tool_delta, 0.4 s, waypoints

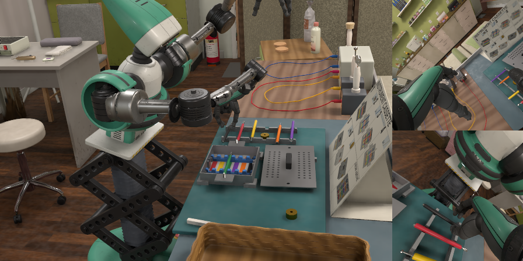R 57 707 1533, 0 100 0, -97 0 24, 25, tips 15 27 125, 24 66 126, 6 67 126, -10 40 66, -21 39 59. L 238 356 1681, 0 100 0, -93 0 38, 96, tips 15 12 123, 21 -106 124, 4 -106 125, -13 -107 122, -28 -104 102. Base. Camera 765, -3 43 90, 100 8 0

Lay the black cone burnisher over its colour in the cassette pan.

R500500521500500501495t500504500i500496500m500497500r500500500l500500500 L500500500 B500500500
